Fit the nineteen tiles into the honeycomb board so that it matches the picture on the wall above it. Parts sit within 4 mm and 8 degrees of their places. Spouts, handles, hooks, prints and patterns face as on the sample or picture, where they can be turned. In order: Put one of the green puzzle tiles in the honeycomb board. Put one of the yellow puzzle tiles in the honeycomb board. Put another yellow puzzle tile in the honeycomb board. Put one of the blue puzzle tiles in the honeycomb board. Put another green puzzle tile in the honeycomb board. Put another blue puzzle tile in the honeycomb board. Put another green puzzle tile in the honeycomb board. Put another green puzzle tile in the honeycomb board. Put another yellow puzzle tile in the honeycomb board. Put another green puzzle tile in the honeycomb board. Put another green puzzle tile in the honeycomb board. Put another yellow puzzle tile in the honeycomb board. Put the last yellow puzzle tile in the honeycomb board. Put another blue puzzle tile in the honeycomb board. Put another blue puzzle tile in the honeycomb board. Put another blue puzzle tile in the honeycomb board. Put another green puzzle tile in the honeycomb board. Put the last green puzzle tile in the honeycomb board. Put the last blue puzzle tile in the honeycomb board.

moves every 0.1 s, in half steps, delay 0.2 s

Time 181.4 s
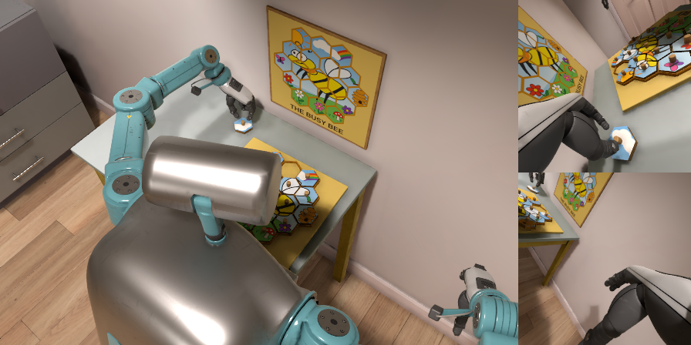C553 R591730334500600500540500592096t515488623i521606624m504606625e555680245 L475765502500600500405500531013t515473624i515434626m506456574e412708456

hold
L501510502
L501520502t500497500i500503500
L501526502t501496499i501505499m500500499
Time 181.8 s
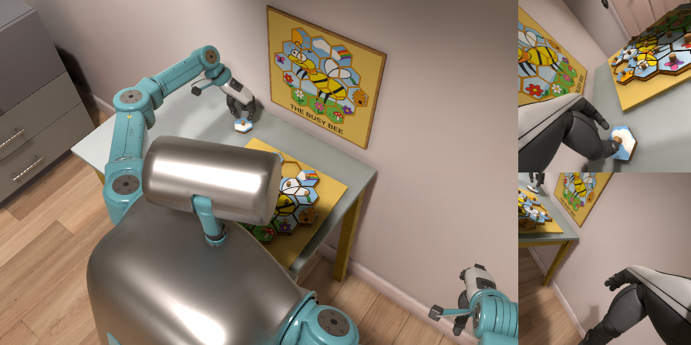C553 R591730334500600500540500592096t515488623i521606624m504606625e555680245 L475765502500600501405500531013t515473624i515434626m506456574e412708456

L501524502t500498500i500502500m500501500
L500520500
L500516500t500499500i500501500
L500510500t500496500i500505500
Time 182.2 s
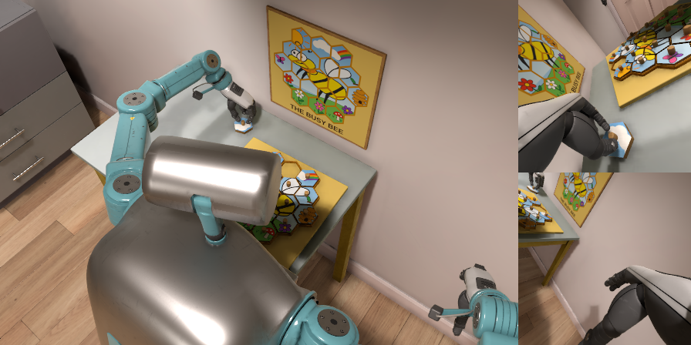C553 R591730334500600500540500592096t515488623i521606624m504606625e555680245 L475770502500600500405500531009t515470624i515436625m506457574e413711456

Lt500495500m500499500
Li500505500
Lt500501500i501506500
Li501506500
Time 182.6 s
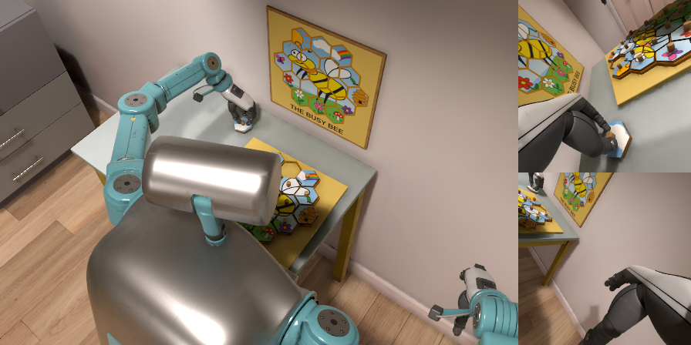C553 R591730334500600500540500592096t515488623i521606624m504606625e555680245 L475771502500600500405500531004t515467625i516441626m506456574e413711456

Li501506500
Lt500497499i500504499
Lt501492498i501505497m500500499
Lt501488497i502509496m500500497
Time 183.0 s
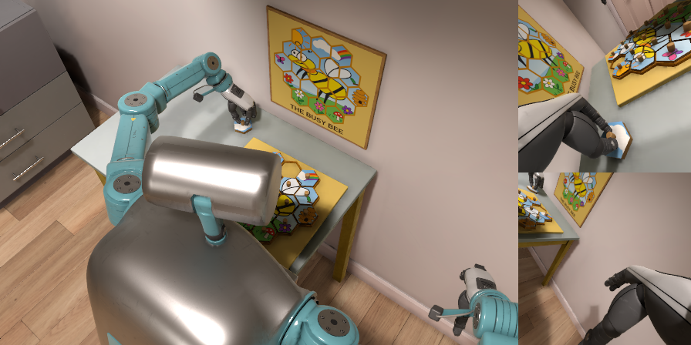C553 R591730334500600500540500592096t515488623i521606624m504606625e555680245 L475771502500600500405500531003t515469624i516446626m506456574e413711456

L500500500t501487496i502509495
L500490500t501487497i502510496m500500497e499488502
L500478500t501488497m500500497
L502462499500498500500t501489497m500500497
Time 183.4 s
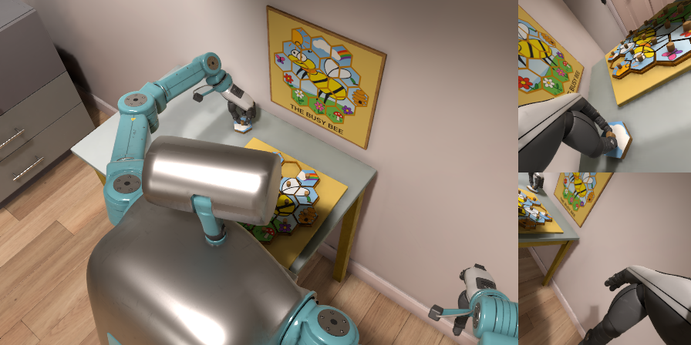C553 R590730334500600500540500592096t515488623i521606624m504606625e555680245 L475771502500600500405500531002t515467624i517445625m506456571e413710456

L505452495498492501500
L512450484500476500500t501490497m500500497
L519456470500458500500
L527470460500442500500
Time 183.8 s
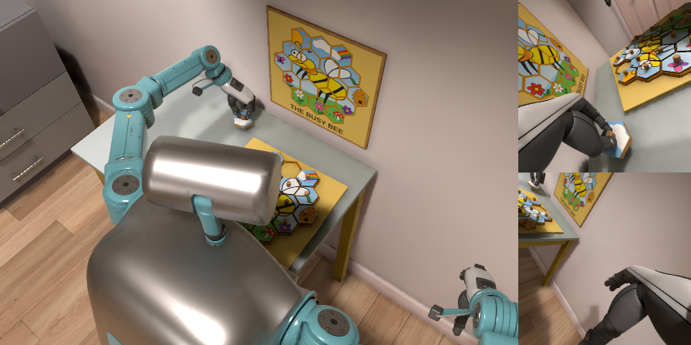C553 R591730334500600500540500592096t515488623i521606624m504606625e555680245 L476762501500600500403500524001t515466624i517444626m506456568e409706456

L533486454500434500500m500500497e446472485
L535496452500432500500e464470489
L534498450499434498500
L533500452498436499500t502490497m500499498
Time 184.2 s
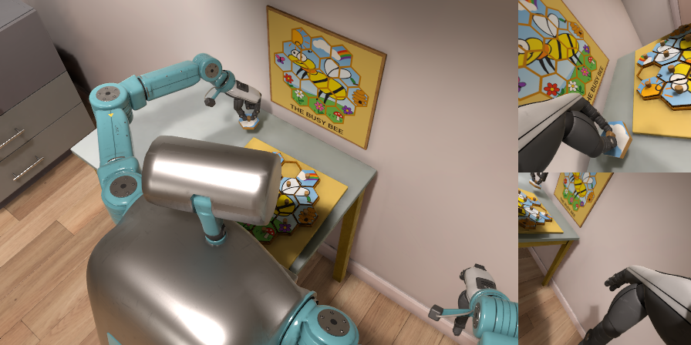C553 R591730334500600500540500592096t515488623i521606624m504606625e555680245 L483758490499600501404499473001t515466624i517444626m507456564e398700453

L533500452498436499500
L535500452499432498500
L538498449499426498500
L542498446500418500500
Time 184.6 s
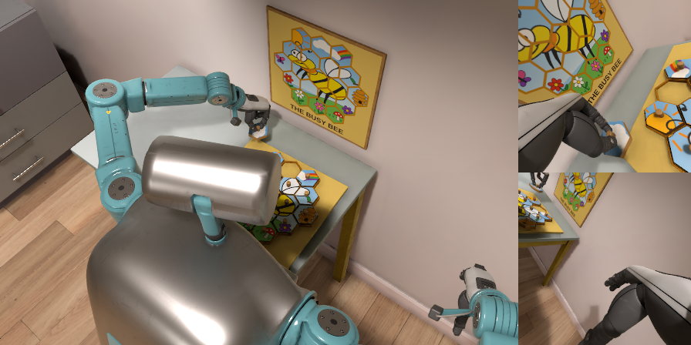C553 R591730334500600500540500592096t515488623i521606624m504606625e555680245 L489758481499600500422499437002t516466624i517444626m507455563e399698454

L545498443502412499500
L544500441502410499500
L544500439500410500500
L544504439500412500500e642508490
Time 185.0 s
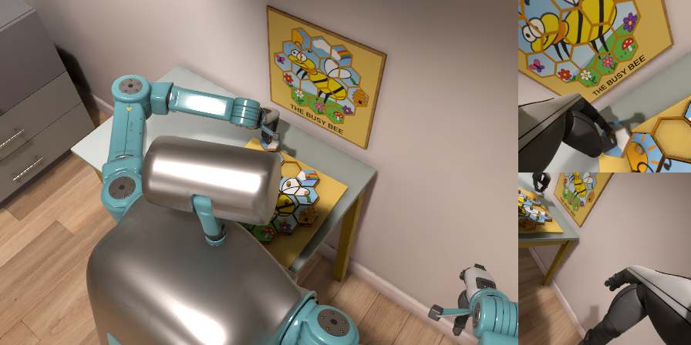C553 R591730334500600500540500592096t515488623i521606624m504606625e555680245 L499758468500600500480500402002t516466624i517444626m507455563e419700457

L544508439500416500500e637490479
L538510447500426500500e619478471
L527508462500442500500e589478470
L515508478500466500500e553484480
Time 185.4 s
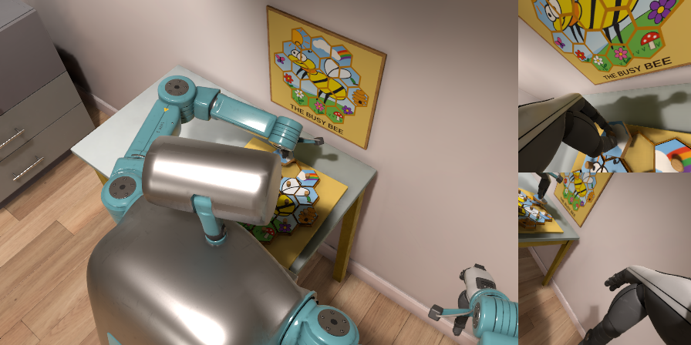C553 R591730334500600500540500592096t515488623i521606624m504606625e555680245 L508759456500600500536500407002t516466624i517444626m507455563e447698454

L508508490500484500500e526488489
Le511490495
hold
L500500500498500501500
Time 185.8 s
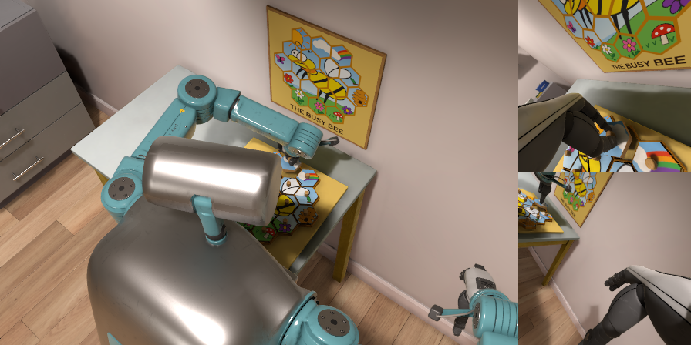C553 R591730334500600500540500592096t515488623i521606624m504606625e555680245 L509760454500600501547501412002t516466624i517444626m507455563e454695451

hold
hold
L498510501500496500500e502498499
L496520501500492500500e507496496
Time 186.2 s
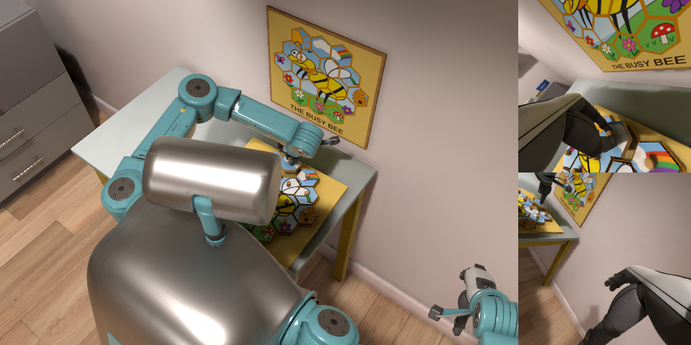C553 R591730334500600500540500592096t515488623i521606624m504606625e555681245 L510760454500600500547500412002t516466624i517444626m507455563e454695451

L498524501e509496496
L499522498500496500500e507500496
L498520501e504506499
L500516500e502506499
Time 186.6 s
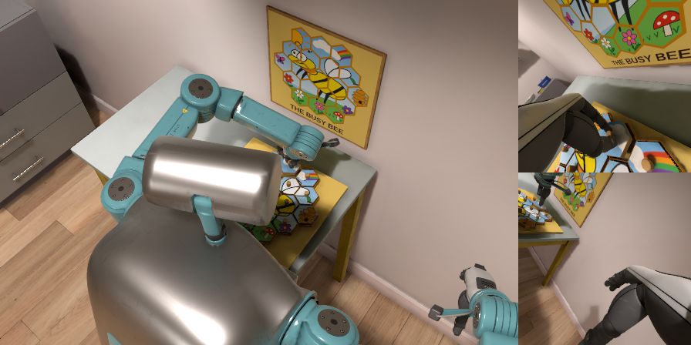C553 R591730334500600500540500592096t515488623i521606624m504606625e555681245 L509765454500600500551500414002t516466624i517444626m507455563e456695450

L500512500
L500508500t502492498i501508497
Lt500497499i500503499
Lt500501500i500499500
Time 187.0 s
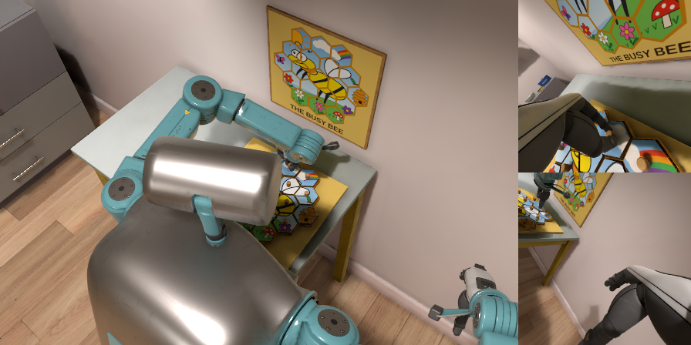C553 R591730334500600500540500592096t515488623i521606624m504606625e555681245 L509767454500600500551500414002t516467624i517445626m507455563e456696450

Lt500501500i500498500
Lt500502500i500497500
Lt500502500i500497500
Lt500505500i499493500m500500502
Lt499505500i498491500m500499504
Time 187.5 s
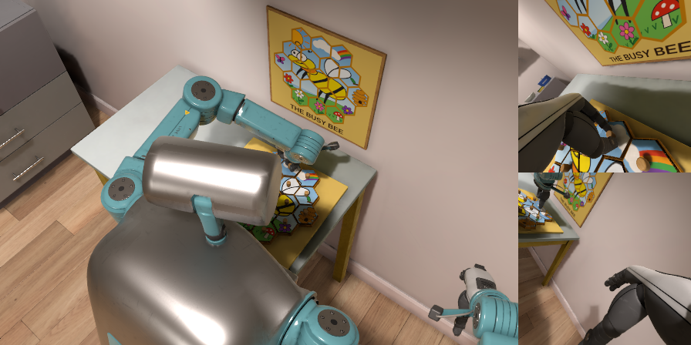C553 R591730334500600500540500592096t515488623i521606624m504606625e555681245 L509767454500600500551500414005t516469624i517443625m507455563e456696450

Lt499505500i497491500m500500505
Lt499502500i498496500m500502507
L500494500t500501500i500498500m500502506
L500466500t500499500m500500502
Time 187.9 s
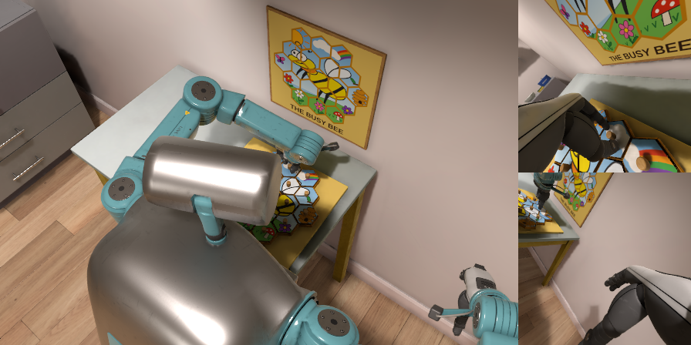C553 R591730334500600500540500592096t515488623i521606624m504606625e555681245 L509768454500600500551500414014t515473624i515434625m507455568e456696450

L500432500m500500502e493446498
L500388500m500500502e491400488
L500356500500502500500m500500503e487372474
L495348503500510500500e472378470
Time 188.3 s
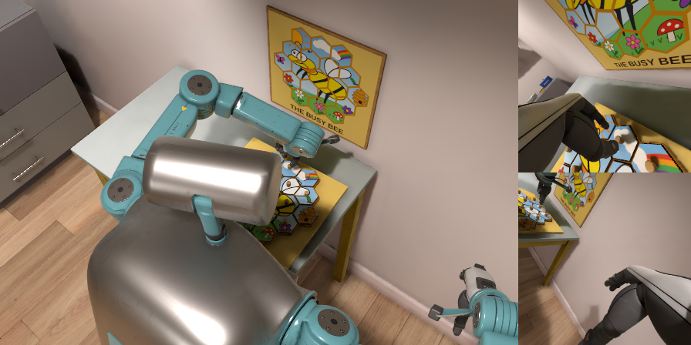C553 R591730334500600500540500592096t515488623i521606624m504606625e555681245 L509754454500600500551500414013t515473624i516433625m507456572e455685449

L486364510500520500500t500504500i499497500e456394472
L473410522500540500500t500510500i499491500e428430492
L461454533500560500500t500515500i500486500e402466513
L452486539499574502500t500517500i500483500
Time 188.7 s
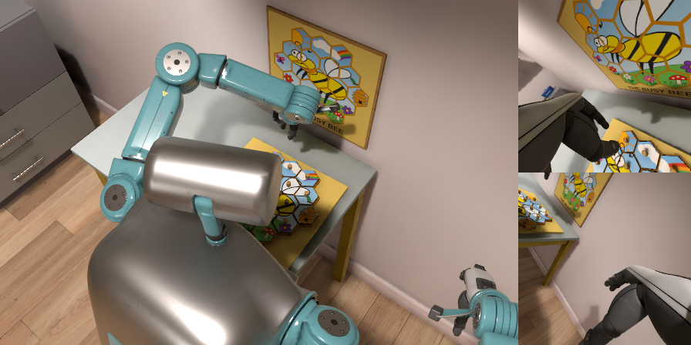C553 R591730334500600500540500592096t515488623i521606624m504606625e555681245 L506727456500600500537500407019t515477624i515430625m507456574e445663444

L449498542501582502500t500518500i500483500
L447502543500584500500t500514500i500487500
L447500543500584500500e360546510
L447500543500584500500e373552498
